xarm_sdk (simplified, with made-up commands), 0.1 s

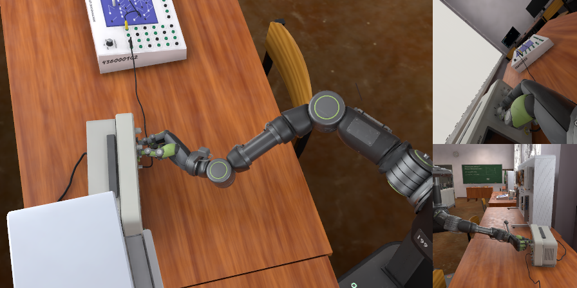R 529 -631 121, 90 -44 2, -43 -89 -17, 1, tips 10 37 112, 21 59 112, 6 50 62, -12 47 58, -25 44 52. Camera 975 200 1575, -35 -42 -84, -81 59 4
arm.set_servo_cartesian([528.9, -631.0, 121.3, -84.7, -80.1, -121.2])
arm.set_gripper_position(10)
arm.move_thumb(10.1, 37.2, 111.9)
arm.move_index(21.0, 58.6, 111.6)
arm.move_middle(6.2, 50.1, 62.1)
arm.move_ring(-12.0, 46.6, 57.6)
arm.move_little(-25.3, 44.1, 52.2)

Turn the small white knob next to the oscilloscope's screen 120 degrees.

arm.set_servo_cartesian([529.1, -628.9, 120.0, -87.1, -59.2, -119.0])
arm.set_gripper_position(0)
arm.move_thumb(23.1, 63.1, 100.0)
arm.move_index(24.6, 33.3, 99.3)
arm.move_middle(6.2, 50.1, 60.9)
arm.move_ring(-12.0, 46.7, 56.2)
arm.move_little(-25.2, 44.5, 51.8)
